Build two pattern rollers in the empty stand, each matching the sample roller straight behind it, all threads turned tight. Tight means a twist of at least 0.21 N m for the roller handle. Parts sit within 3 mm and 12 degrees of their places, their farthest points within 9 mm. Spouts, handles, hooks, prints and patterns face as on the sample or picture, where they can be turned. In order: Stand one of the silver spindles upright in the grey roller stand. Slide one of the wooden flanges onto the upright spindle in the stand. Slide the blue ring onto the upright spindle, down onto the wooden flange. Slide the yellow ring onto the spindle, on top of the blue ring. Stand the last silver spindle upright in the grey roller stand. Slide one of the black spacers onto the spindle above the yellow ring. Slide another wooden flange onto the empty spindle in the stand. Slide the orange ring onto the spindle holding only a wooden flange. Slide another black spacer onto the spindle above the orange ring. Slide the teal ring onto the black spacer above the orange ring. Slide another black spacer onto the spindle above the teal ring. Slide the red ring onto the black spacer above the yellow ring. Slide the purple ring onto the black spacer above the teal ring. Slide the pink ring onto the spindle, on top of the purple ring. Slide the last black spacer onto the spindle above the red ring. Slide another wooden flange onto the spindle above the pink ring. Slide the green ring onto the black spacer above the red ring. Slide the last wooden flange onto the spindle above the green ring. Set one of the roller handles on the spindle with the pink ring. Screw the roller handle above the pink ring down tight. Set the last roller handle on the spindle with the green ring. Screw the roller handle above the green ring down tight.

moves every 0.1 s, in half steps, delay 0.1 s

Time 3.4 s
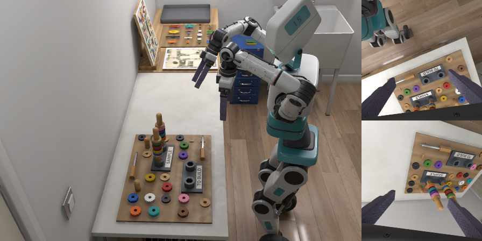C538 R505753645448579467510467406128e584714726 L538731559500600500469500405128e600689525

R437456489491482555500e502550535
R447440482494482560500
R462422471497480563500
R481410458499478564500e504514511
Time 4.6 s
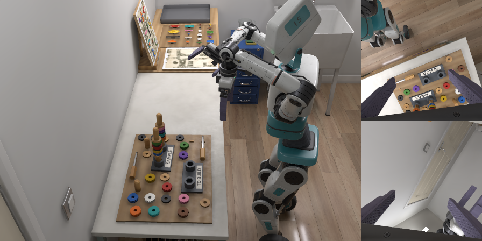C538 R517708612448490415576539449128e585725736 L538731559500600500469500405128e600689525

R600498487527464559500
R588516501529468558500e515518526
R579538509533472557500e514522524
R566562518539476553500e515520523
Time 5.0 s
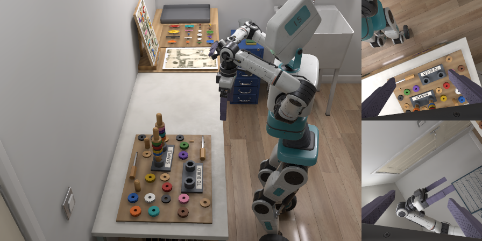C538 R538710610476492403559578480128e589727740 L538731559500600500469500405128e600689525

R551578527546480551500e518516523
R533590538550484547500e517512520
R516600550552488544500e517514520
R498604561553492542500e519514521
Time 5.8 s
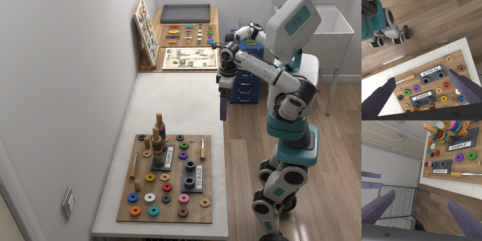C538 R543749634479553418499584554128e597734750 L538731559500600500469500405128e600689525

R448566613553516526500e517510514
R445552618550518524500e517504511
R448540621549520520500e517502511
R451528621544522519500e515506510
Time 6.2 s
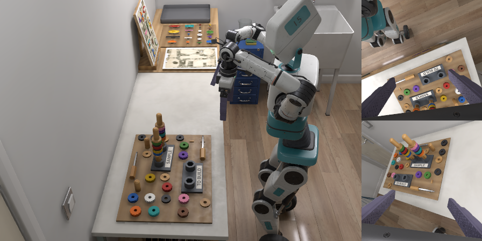C538 R531763660458573447494556582128e601736753 L538731559500600500469500405128e600689525

R457516620543524518500e514510512
R462506617538524516500e514504509
R469498612535524514500e514504509
R477492606531524513500e512506507
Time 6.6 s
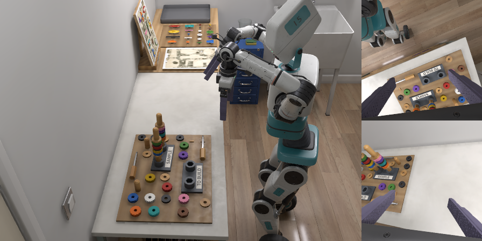C538 R522766686442578479504529596128e604738756 L538731559500600500469500405128e600689525

R483488595528524510500e510502506
R488486586525522511500e507504504
R492484575521520510500e507504504
R496484564518518507500e507498504
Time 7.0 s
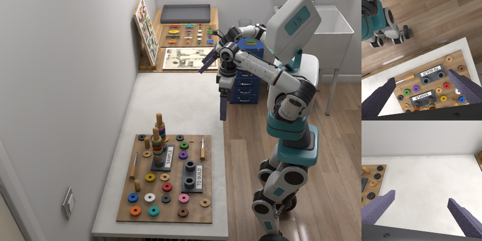C538 R518763708433574507520509597128e608739758 L538731559500600500469500405128e600689525

R498486556516514506500e506498502
R500488544512512505500e505506504
R500490531509510505500
R499494520506506502500
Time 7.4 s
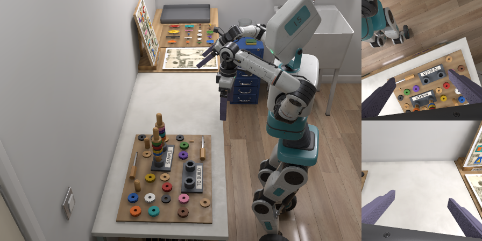C538 R518760717432571519529502596128e609739758 L538731559500600500469500405128e600689525

R499498510
R500500503502502501500
R500500500
R501500498500500500500
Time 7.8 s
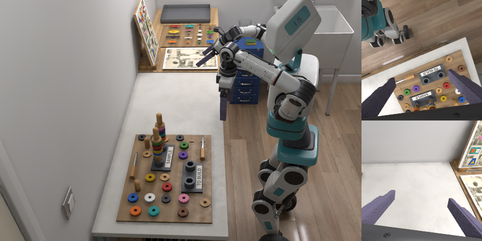C538 R518759719431569522531500595128e609739758 L538731559500600500469500405128e600689525

hold
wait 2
L497500497500500503500
L495498493502502504500
L495498491503504505500
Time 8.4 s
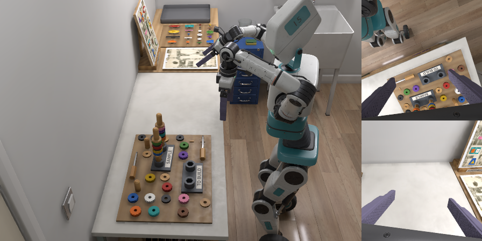C538 R518759719432569522531500595128e609739758 L538731559499600500469500405128e600689525

L492498488504504508500
L490498487504504511500e516512484
L489498485504504514500e518512484
L487498484504506514500e517518480
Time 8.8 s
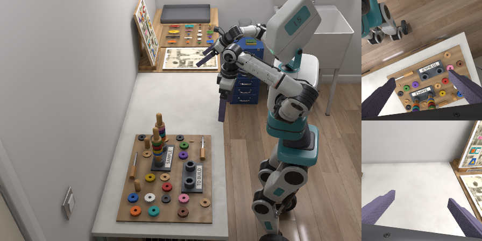C538 R518759719432569522531500595128e609739758 L536730556492600503466500406128e603693521

L483496483506508515500e515524476
L481496479506508518500e516526474
L481496479506510521500e517530473
L478494479505510522500e517534473
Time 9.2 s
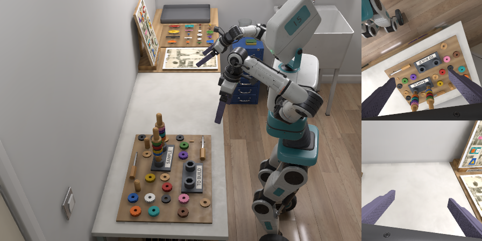C538 R518759719432569522531500595128e609739758 L532730553481598508461500408128e605697517

L475492479504512524500e514538470
L473490480504512527500e514540470
L471490481504514529500e512544471
R500500500 L469486484503516531500e509548471
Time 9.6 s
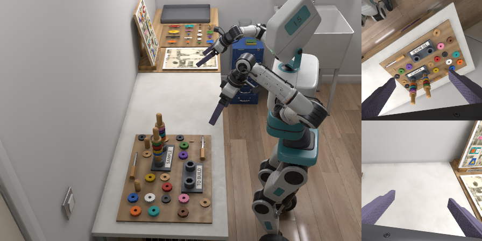C538 R518759719432569522531500595128e609739758 L527728548465592514454495412128e609705510

L466482487501516533500e505550473
L464480490500516534500e499554473
L464474493499518536500e495556475
L463468498498520540500e491558477
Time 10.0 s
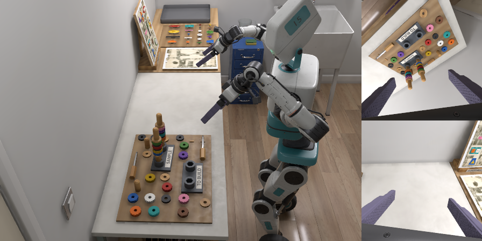C538 R518759719432569522531500595128e609739758 L520724545445581521445484418128e610716504

L462462502497520541500
L463456510495520543500
L458452519493522546500e466554487
L441460542489528548500e447560489
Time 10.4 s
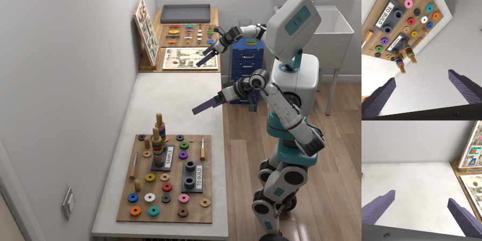C538 R518759719432569522531500595128e609739758 L511715546424558530442461429128e605732499

L415492577487534544500e422558497
L397536614489538532500e411546506
L399570642489540522500e406540515
L418588663490542521500
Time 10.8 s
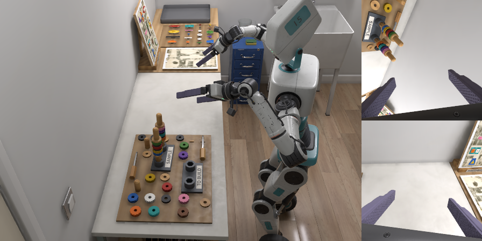C538 R518759719432569522531500595128e609739758 L494715561420540544441440447128e591740499

L441596680489544522500e411540532
Re501498498 L462596685487544528500e415536539
L478590672486538538500e430530537
L493570640487530547500e452526530
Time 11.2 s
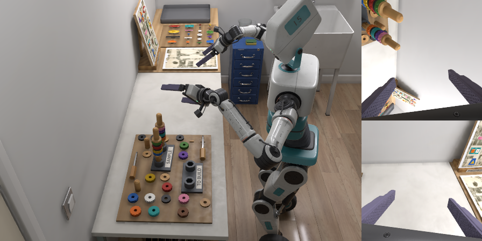C538 R518760719432570522531500595128e609739758 L479737604432530567442422476128e567750508

L502540603490522549500e468518520
L510498576497518550500e477512518
L518456559507516548500e483510514
L527424549516516547500e485504511
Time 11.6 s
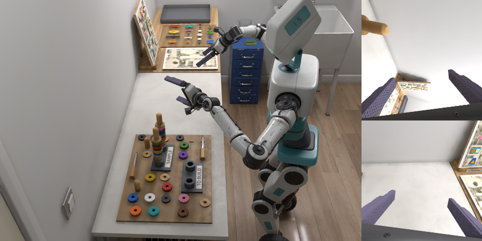C538 R518759719432570522531500595128e609739758 L479742624436512576468406489128e561753512

L541404542520520545500e487500510
L556396542519524542500e484502513
L573404540515528541500e485498511
L586424541509532539500e487494513
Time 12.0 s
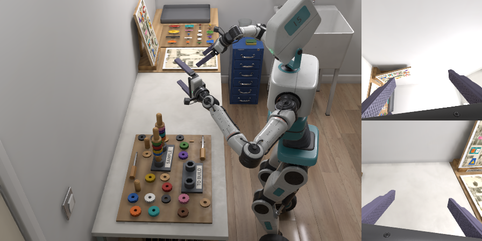C538 R518759719432569522531500595128e609739758 L491720636452479585502403477128e557754515

L594448540503536537500e486496514
L599474541495536535500e484500516
L597496540487536531500e485498511
L593520536480534530500e484496516
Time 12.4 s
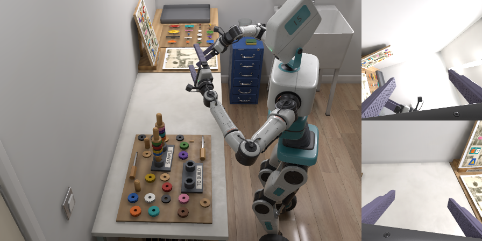C538 R518759719432569522531500595128e609738758 L509710644479470593520406474128e555753517

L582538530474530528500e486496514
L568556525468526526500e486494514
L553570521464522522500e484496516
L535578514459516521500e486494514
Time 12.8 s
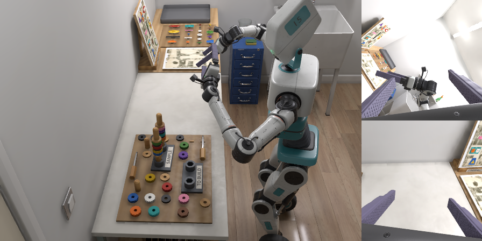C538 R518760719432570522531500595128e609739758 L527718651506487599535407486128e552752520

L519586505458508519500e488492514
L501588498456502518500e488488514
L485588493455496517500e489490509
Re498502499 L469582484456490515500e488492514
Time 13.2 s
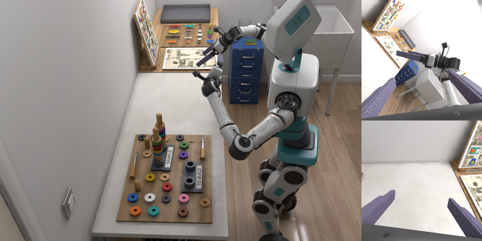C538 R518759719432569522531500595128e609739758 L532736652513520597547413512128e549750522

L455574478459484515500e491494514
L445566472462480515500e488490511
L440558468462476515500e489492509
L436548465464474515500e488492514
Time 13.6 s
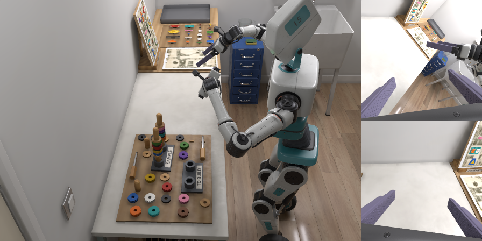C538 R518759719432569522531500595128e609739758 L523753648500550586553427543128e547749525

L434538463469474516500e490492512
L436530462470474517500e490490512
L440524463472474518500e487488518
L446518465473476519500e489486517
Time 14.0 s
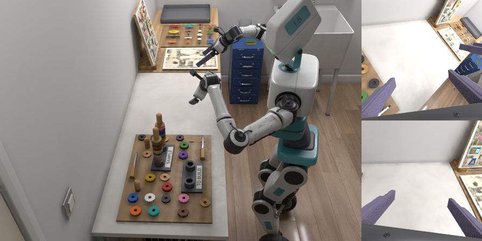C538 R518759719432569522531500595128e609739758 L509762640477568569549447569128e544747528

L453512469475480521500e486488523
L458504470475482521500
L462500474478484520500
L467494475479486519500
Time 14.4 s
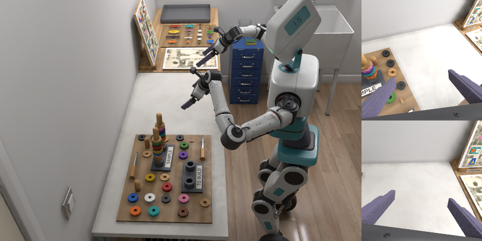C538 R518759719432569522531500595128e609739758 L498765632457575550543469585128e542744532

L471492478482488519500
L474488481485488518500
L480488483486488517500
L483488486488490514500
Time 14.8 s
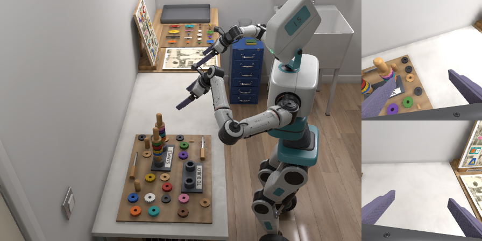C538 R518759719432569522531500595128e609739758 L491763627442574534537487592128e540741535

L486488488490492512500
L489490491492494509500e493498515
L492490494495496506500
L494494495496498505500
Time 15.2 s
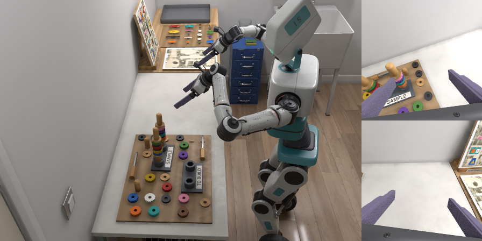C538 R518759719432569522531500595128e609739758 L488760624433570524532498595128e538739539

L497498497497498503500
hold
hold
hold
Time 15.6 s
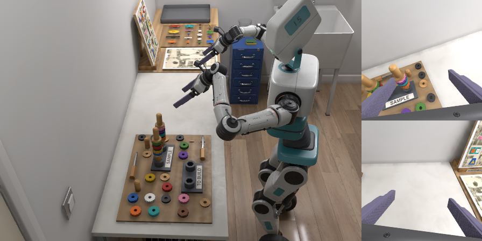C538 R518759719432569522531500595128e609739758 L487759624432569522531500595128e538739539

B500500502
B500500508
B500500515
B500500522
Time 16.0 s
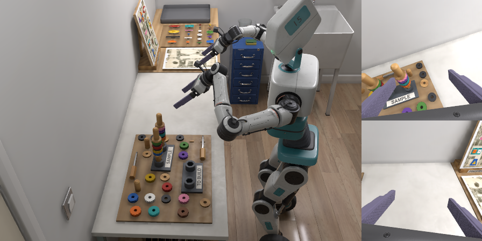C538 R516759716431569521529500596128e606739758 L487759621431570520528500596128e540739537

R498500499 L498500499 B500500529
B500500536
L500500497 B500500542
B500500548
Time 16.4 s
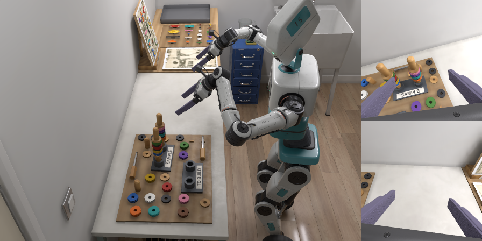C538 R507759703429569513518500598128e592739754 L489759605429570513518500598128e550739527

R500500497 B500500554
B500500559
B500500564
L501500498 B500500568
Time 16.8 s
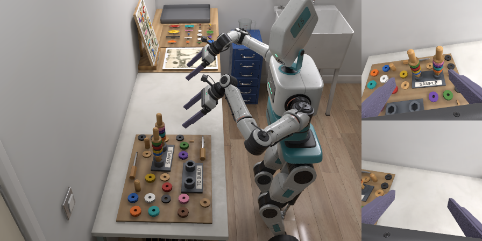C538 R496760678428570500501500600128e570739744 L495759579428570500500500600128e570739513

B500500572
B500500575
B500500578
B500500581
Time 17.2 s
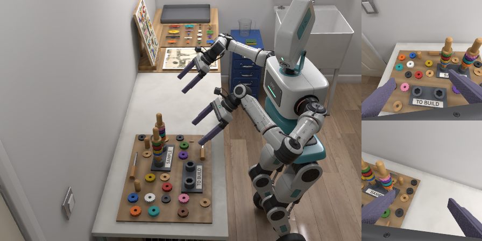C538 R489760650429570486481500598128e552739731 L508759552429570486481500598128e590739503

R500500500500498500500 B500500582
B500500583
R500498500 B500500583
B500500583
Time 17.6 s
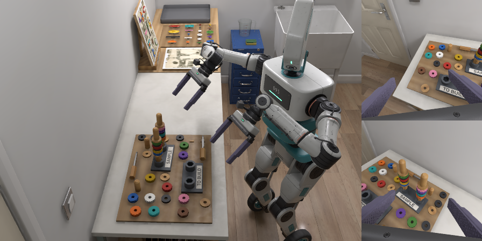C538 R488760612436570469456500590128e529739707 L532759522435569469457500590128e623739496

B500500582
B500500580
B500500578
B500500576
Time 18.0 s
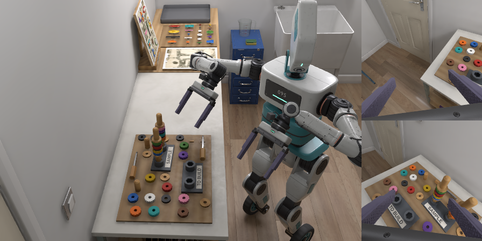C538 R497759575445570454435500576128e513739677 L561759499445569454436500577128e656739496

B500500572
B500500568
B500500564
B500500560
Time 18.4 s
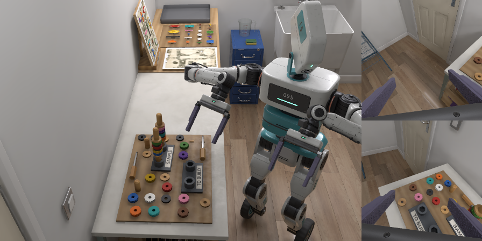C538 R511759546457570443420500560128e505739649 L591759486456569443421500561128e685739504

B500500554
R499500502 B500500548
L497500500 B500500542
B500500536
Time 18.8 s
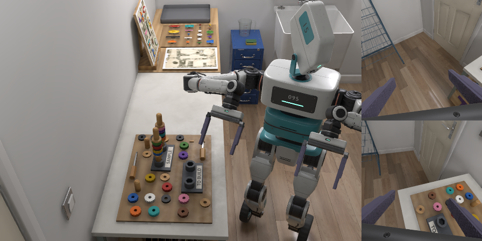C538 R528759526467570436411500546128e504739622 L616759480467569436411500546128e709739516

B500500530
B500500523
R499500502 B500500516
R497500503500502500500 L497500500 B500500508
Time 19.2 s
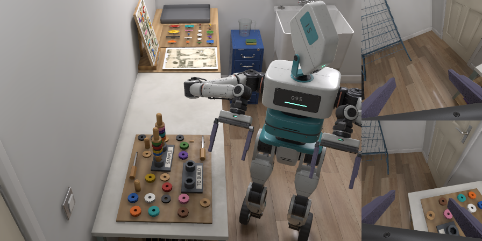C538 R535759518472570434408500539128e504739614 L627759479471570434408500540128e716739521

B503500502
B511500500
R500502497 B524500500
B537500500
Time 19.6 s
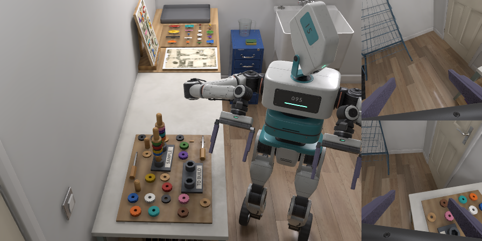C538 R534759514472569434408500539128e503739607 L626759475472569434408500539128e715739517

B549500500
B556500501
B561500501
B562500501
